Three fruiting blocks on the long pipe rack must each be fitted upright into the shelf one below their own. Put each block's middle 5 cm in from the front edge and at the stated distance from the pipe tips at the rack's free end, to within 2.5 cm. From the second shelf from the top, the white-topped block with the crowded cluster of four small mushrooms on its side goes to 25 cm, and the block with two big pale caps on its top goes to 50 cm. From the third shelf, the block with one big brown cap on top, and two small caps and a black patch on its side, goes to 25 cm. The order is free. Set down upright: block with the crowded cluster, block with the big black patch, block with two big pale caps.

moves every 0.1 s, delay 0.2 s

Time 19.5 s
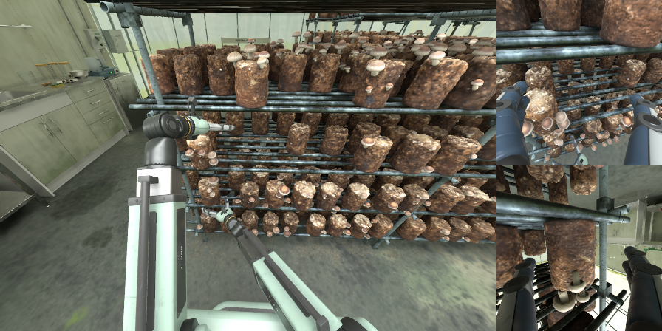C539 R449693405439517577422500438126t500424646i512574647m488574646e496670339 L466558395529535589595500469126t500583640i512418642m488418642e451553322

L548439502513507495500
L545443503512506495500
L540449503511506495500
L528464502508504496500
L516479501
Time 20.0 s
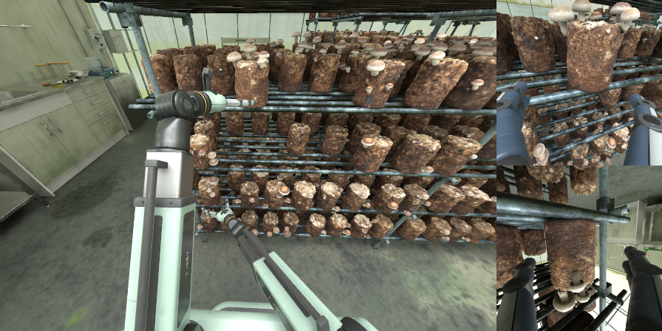C539 R449693405439517577422500438126t500424646i512574647m488574646e496670339 L484536396538519591592500462126t500583640i512418642m488418642e461542323

hold
hold
hold
hold
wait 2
R500500501 L500500501
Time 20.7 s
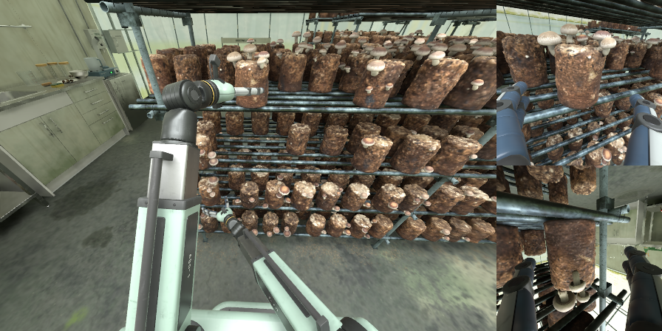C539 R449693405439517577422500438126t500424646i512574647m488574646e496670339 L488531396540514591592500460126t500583640i512418642m488418642e463540323

L500501502
R499500501
R500500501 L500500502
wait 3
L509500517501500500500
L517500534503500499500
